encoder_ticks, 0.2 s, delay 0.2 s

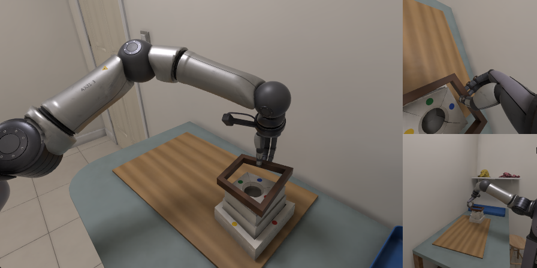R joints 136 49 -103 78 -98 79 80, 89 -652 159, -15 13 -98, 84 -51 -20, 9, tips 13 28 105, 18 50 105, 3 49 105, -11 45 102. Torso joints 721. Base. Camera -369 -431 531, 85 -14 -50, -19 -98 -5
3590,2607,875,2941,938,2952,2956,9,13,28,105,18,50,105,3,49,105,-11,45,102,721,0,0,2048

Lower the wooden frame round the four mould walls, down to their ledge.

3578,2612,885,2948,945,2905,3007,0,13,44,99,17,39,101,3,46,104,-10,43,101,721,0,0,2048
